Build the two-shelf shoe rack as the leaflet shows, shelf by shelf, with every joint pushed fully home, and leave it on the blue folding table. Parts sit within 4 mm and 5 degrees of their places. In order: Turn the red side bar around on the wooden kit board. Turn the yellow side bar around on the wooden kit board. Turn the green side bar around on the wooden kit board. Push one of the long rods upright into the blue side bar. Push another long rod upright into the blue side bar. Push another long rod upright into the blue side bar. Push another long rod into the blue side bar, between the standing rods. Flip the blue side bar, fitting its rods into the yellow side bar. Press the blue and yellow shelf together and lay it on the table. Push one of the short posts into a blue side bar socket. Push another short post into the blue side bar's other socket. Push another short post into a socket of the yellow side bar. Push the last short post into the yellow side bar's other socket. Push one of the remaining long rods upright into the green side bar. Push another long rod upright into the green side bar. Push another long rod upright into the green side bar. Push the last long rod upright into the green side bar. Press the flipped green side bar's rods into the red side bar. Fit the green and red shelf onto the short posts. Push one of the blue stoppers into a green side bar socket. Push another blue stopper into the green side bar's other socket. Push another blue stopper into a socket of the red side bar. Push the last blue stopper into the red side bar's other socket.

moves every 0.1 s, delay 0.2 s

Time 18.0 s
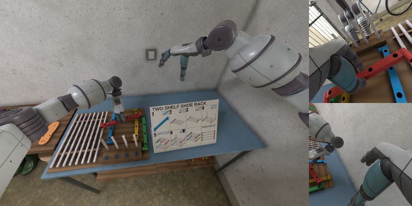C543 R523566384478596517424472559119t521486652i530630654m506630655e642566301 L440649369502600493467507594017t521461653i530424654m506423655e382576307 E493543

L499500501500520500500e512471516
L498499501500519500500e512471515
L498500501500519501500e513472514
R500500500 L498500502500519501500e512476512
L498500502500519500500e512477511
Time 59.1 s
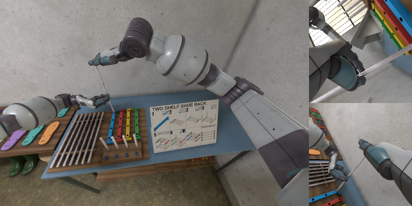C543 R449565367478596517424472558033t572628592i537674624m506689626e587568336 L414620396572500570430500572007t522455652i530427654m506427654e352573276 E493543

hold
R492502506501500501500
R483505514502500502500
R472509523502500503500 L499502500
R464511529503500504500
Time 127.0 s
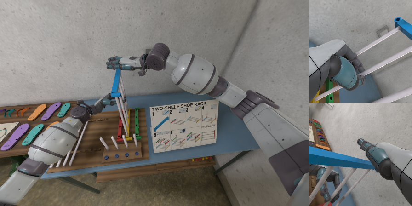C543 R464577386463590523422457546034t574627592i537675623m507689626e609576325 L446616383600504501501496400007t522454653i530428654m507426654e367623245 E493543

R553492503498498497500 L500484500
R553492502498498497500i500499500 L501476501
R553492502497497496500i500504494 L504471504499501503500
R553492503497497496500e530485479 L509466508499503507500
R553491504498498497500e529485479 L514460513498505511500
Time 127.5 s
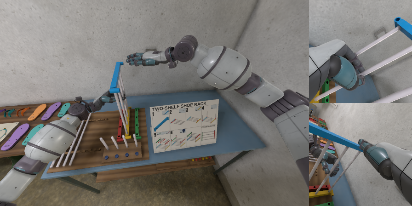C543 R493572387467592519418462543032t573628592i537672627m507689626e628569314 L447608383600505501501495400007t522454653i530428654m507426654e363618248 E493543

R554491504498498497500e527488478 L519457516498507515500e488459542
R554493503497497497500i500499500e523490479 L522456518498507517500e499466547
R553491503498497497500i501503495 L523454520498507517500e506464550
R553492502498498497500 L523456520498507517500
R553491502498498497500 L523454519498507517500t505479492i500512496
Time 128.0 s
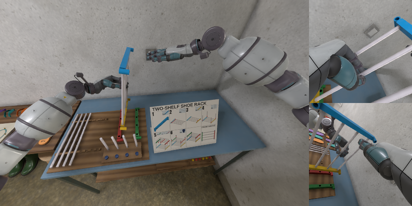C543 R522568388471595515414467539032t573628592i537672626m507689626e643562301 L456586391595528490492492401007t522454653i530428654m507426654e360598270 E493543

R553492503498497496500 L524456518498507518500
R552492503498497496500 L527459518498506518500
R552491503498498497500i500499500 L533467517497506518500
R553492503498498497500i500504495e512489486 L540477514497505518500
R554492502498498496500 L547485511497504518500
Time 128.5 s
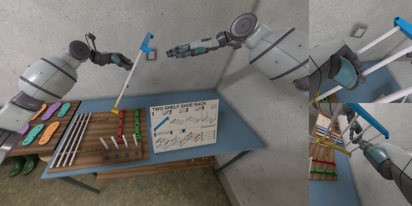C543 R551563389476596511411473536033t573628592i537674624m507689626e651559292 L469565400580556477483483403007t522454653i530427654m507427654e371575298 E493543

R553491502498498496500 L551492510496503518500
R552490502498498497500 L550498510496502518500
R551491503498497497500i500499500 L545507511496500517500e540464530
R550492503499498497500e504491495 L536521512495498516500e536472523
R542493502499498497500e503491496 L526533513494496515500
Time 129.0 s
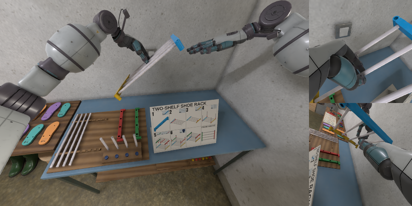C543 R579558390480598507408478532034t573628592i537675623m507689626e655554286 L493561406556576467485470406007t522454653i530427654m507427654e392555318 E493543

R529494501499499497500i501506493 L520541514494494514500
R516497501 L518546515494492513500
R506500501 L517549515493492513500
Ri500499500 L518547515494493513500
Ri500500499 L518544514494493513500
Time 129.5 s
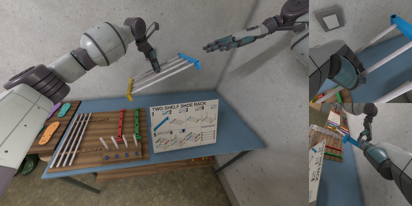C543 R597555391483598506406482530034t573628592i537675623m507689626e656551285 L506582413538584462503457410007t523454653i530427654m507428654e413551327 E493543

Ri500499500 L515539511495494512500
Ri501506493 L511528508497496509500
L506516505499498505500t502479492i499513495
hold
Ri500500499
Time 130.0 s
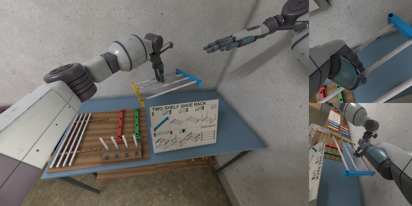C543 R597555391483598505406482531033t573628592i537673625m507689626e656551285 L513602419525586457521451415006t524455653i530427654m507429653e432551331 E493543

Ri500500499
Ri500499500
Ri500505494
L501500500t501478491i500512496m500505498
R501500500 L501500500
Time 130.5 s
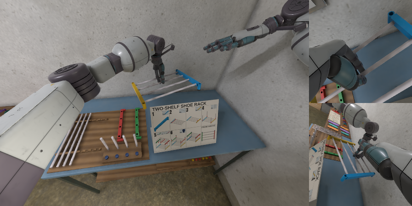C543 R597555391483598506406482531032t573628592i537671627m507689626e656551285 L513603419525587457522452415006t523455653i530428654m507429653e432551331 E493543

R501500500
Ri500499500
hold
hold
Ri501506493
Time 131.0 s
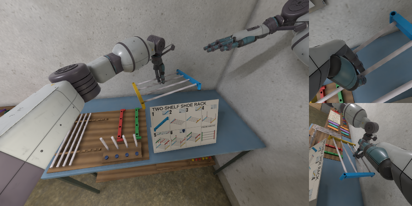C543 R597555391483598506406482531033t573628592i537673625m507689626e656551285 L513603419525587457522452415007t523455653i530428654m506428653e432551331 E493543

hold
hold
Ri500500499
Ri500500499
Ri500499500
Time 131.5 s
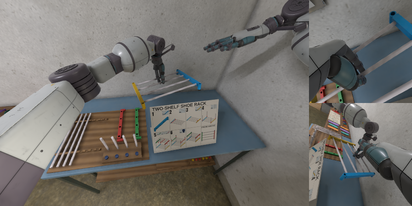C543 R597555391483598506406482531034t573628592i537675622m507689626e656551285 L513603419525587457522452415007t523455653i530428654m506428653e432551331 E493543

Ri501505494
hold
L503503500
Ri500499500 L507509501500502501500
Ri500499500 L514520503501504503500
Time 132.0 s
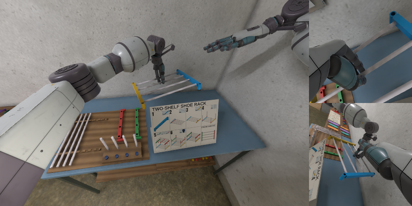C543 R597555391483598506406482531034t573628592i537674623m507689626e656551285 L513603419525587457522452415007t523455653i530428654m506428653e433551331 E493543

L520530506503506504500
Ri501506493 L525537506504508504500
L527541506504509505500e535509501
L527541506504509505500t500477491e539507500
Ri500504495 L526540506504508505500e540510498
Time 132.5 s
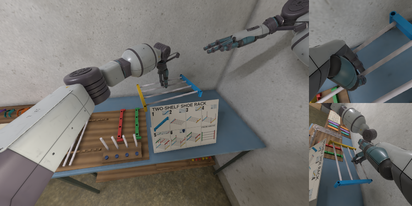C543 R597555391483598505406483531033t573628592i537672626m507689626e656551285 L522618422515590458516456412007t523455653i530428654m506428653e447556331 E493543

Ri500499500 L521538505503506504500e536514495
L515536503503504503500
L507531503502503501500
Ri500506493 L503529501501501500500
L500528500
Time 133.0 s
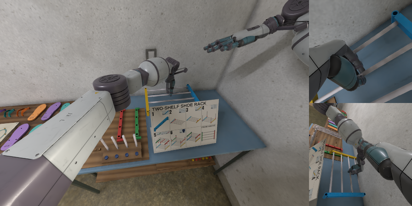C543 R597555391483598506406482531032t573628592i537671627m507689626e656551285 L533638424504592462508461408007t522455653i530428654m506428653e464563329 E493543

L500525500
L500518500
Ri500499500 L500512500
Ri500499500 L500505500
hold
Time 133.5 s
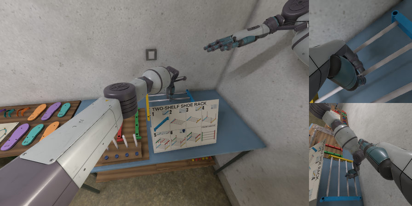C543 R597555391483598506406482531034t573628592i537675623m507689626e656551285 L533651424504592462508462408007t522455653i530428654m506428653e469568327 E493543

Ri501505493
L500499500
hold
Rt501499501i500503496
Rt519483510i496495505m499483514
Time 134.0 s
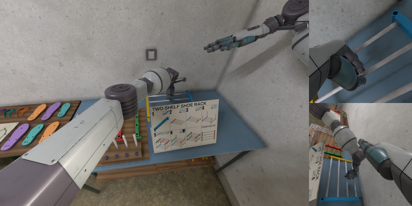C543 R597555391483598506406482531033t573628592i537673625m507689626e656551285 L533652425504592462508462408007t522455653i530428654m506428653e469569327 E493543

Rt527450532i490478518m498426529
Rt508414552i487466524m500379499
Rt459391553i489466519m503389456
Rt429404533i494478510m504438444
Rt442441511
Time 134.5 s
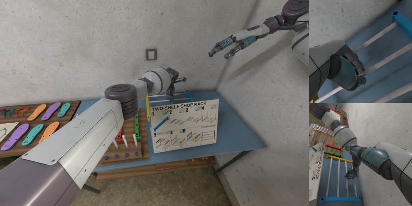C543 R597555391483598506406482531029t596568632i526645646m505590646e656551285 L533652425504592462508462408007t522455653i530428654m506428653e469569327 E493543

Rt470470497m500497491
Rt486488497m500499493
Rt491495498
hold
Rt497503501i500499501
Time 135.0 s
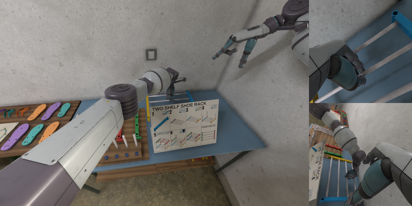C543 R597555391483598506406482531084t526486652i522628653m508554595e656551285 L533652425504592462508462408007t522455653i530428654m506428653e469569327 E493543

Rt499506501i500495501 L500502500
R500499500t500509501i500492501 L500506500500499501500
R500498500t500510501i500490501 L500510500500498502500
Rt500510500i500490500 L500512500500498503500
R500498500t499511500i499490500 L500512500
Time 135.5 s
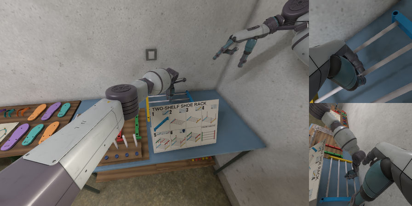C543 R597555391483598506406482531073t522494653i522621655m508554593e656551285 L533654425503593462509462408007t522455653i530428654m506428653e472570326 E493543

R500498500t499511500i499490500 L500512499
R500498499t500511500i500489500 L499510500
R500498499t500511500i500489500 L499508500
R500498500t500510500i500489500 L501505500
R500498500t500509500i500489500 L501505500
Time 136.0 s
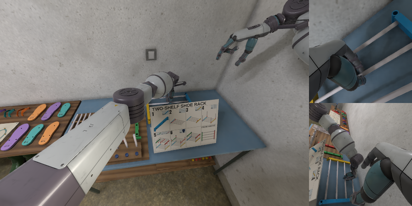C543 R597554390483598506406482531049t521510653i521604655m508554593e656551285 L533661425502593462511462408007t522455653i530428654m506428653e477572324 E493543

R500498500t500509500i501489500 L501504500
R500498500t500509500i501489500 L499503500t501480493i500509497m500505499
R500498500t500509500i501489500 L499502500500499500500t501492498i500504499m500502500
Rt500510500i500494500 Lt500501500i500499500m500499500
R500499501t500510500i500494500 L500502500500500500500
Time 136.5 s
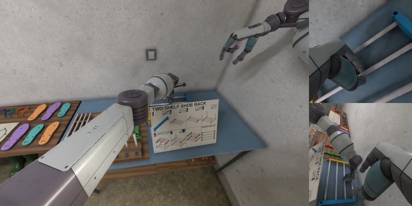C543 R597553391483598506406482530026t521524653i522588655m508554593e656551286 L533662425502593463511463408007t522455653i530428654m506428654e480573324 E493543

Rt501503499i501494499 Li500499500m500499500
Ri500499500 Lt500500499i500499500m500499500
Rt500501500i500499500 Lt500501500i500497500m500497500
Rt500504499i500496499 Lt500506500i500495500m500495500
Rt501513497i502487496m500500497 Lt500506500
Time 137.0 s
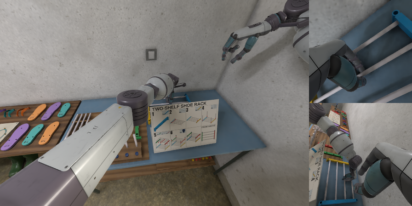C543 R597553391483598506406482531015t522532653i523580655m508554593e656551286 L533663425502593463511463408011t522458653i530427654m506426654e479573324 E493543

Rt500501500i500501500m500500501 L499500500m500497501
R499500500t500500501i500501500m500500501 L499500500t500501500i500498501
Rt500504499i500497499m500500498
Rt499498501i499504501m500500501
Rm500500501
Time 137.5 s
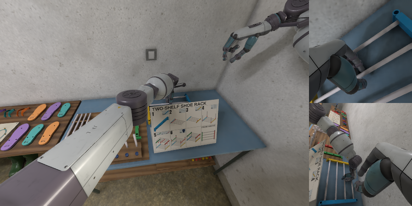C543 R597553391483598506406482531008t522537653i524577654m508554593e656551286 L533663425502593463511463408022t522464653i530421655m506421654e479573324 E493543

Rm500500502
R498501499 L500497501
R492503496 L499490502
R482506491500500499500 L498478503
R470512484499501498500 L496464503
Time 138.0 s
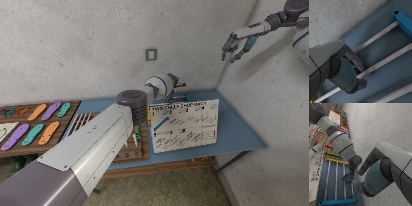C543 R596553390483598506406482531011t521536653i523580655m508554593e656551285 L533662425502593463511463408022t522463653i530421655m506421655e478572324 E493543

R460516479e506501489 L493453502
R455518477499502499500 L487448499
R454518476499502499500 L483447497
R454520476499502499500 L482448496
R454519477500501499500 L482447496
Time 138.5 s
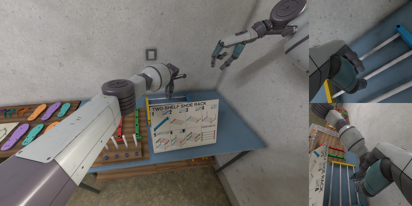C543 R577561381487599504407486533011t521536653i523580655m508554593e658553282 L529640426502593463511463408022t522463653i530421655m506421655e460561330 E493543

R454520477499501499500e499503502 L482447495
R454520476499502499500 L481452495499498500500
R454518476499502499500 L479462497498495499500
R454518477499501499500 L478474498497491498500
R454520477499501499500 L475490499496486497500
